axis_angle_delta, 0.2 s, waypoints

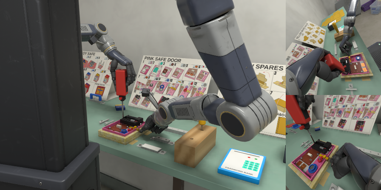R 474 -9 28, 9 66 -74, 99 -14 0, 0, tips 21 44 81, 17 47 124, 6 44 75, -10 40 66, -22 39 60. L 553 99 200, -11 -1 -99, 3 100 -1, 35, tips 16 -21 124, 21 -72 126, 4 -72 125, -12 -60 119, -28 -84 110. Base. Camera -414 -250 428, 93 25 -27, 26 -97 -1

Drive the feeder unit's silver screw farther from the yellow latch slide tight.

right position: 0.0 0.1 0.0; thumb: 0.0 0.0 0.0; index: -0.1 0.2 0.1; middle: 0.0 0.0 0.0; ring: 0.0 -0.1 0.0; little: -0.1 0.0 0.1
left position: 0.0 0.1 -0.4; rotation: -0.50 -0.23 -0.83 0.6; gripper: 1.9; thumb: 0.1 -4.2 -1.7; index: -0.1 2.6 -0.8; middle: 0.1 1.4 -0.4; ring: 0.1 0.3 -0.1; little: 0.0 0.0 0.0
base: 0.0 0.0 0.0
